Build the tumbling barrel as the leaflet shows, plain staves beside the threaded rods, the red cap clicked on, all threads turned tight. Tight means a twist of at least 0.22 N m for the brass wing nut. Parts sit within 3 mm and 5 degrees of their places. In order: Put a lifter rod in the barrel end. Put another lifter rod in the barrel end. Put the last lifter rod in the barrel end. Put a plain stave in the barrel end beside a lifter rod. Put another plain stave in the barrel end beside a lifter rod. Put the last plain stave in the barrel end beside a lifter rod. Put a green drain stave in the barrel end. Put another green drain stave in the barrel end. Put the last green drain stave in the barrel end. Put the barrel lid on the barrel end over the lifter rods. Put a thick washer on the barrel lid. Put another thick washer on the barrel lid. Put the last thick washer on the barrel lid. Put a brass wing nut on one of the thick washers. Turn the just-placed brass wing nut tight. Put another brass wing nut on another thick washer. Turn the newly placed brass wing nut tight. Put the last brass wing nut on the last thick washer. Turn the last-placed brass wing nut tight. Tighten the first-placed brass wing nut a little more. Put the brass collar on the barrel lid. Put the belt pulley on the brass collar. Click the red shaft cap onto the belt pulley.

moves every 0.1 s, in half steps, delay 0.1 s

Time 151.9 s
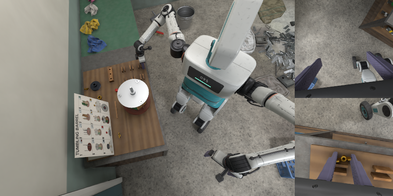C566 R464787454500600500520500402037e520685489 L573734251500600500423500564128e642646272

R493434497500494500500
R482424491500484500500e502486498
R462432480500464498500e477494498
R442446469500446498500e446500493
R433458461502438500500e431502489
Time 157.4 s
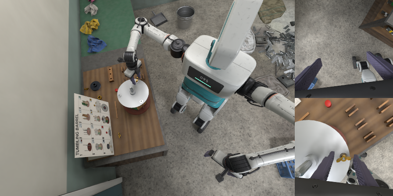C566 R458742392500600500555500583054e473686465 L573734251500600500423500564128e642646272

hold
R500496498500500500496
R502488498
R494488503500500498500
R482494515
R480498526
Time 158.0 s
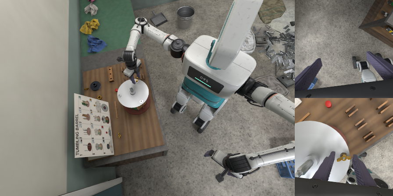C566 R456740393500600500555500583050e473685465 L573734250500600500423500564128e642646272

R492500534
R506500536
R518500534
R525500528
R532500519
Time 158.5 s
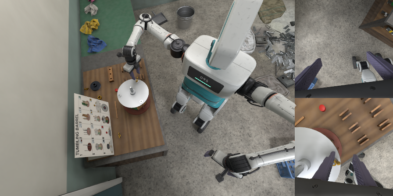C566 R458740401500600500555500583050e479684471 L573734251500600500423500564128e642646272

R533500505
R535500490
R535500480
R536500474
R521500468
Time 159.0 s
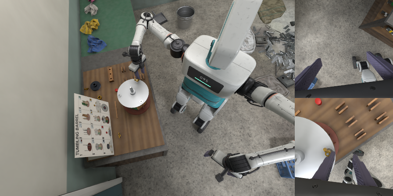C566 R466740400500600500556500583050e482684473 L573734251500600500423500564128e642646272

R500502464
R482502466
R470500477
R464500492
R461500509
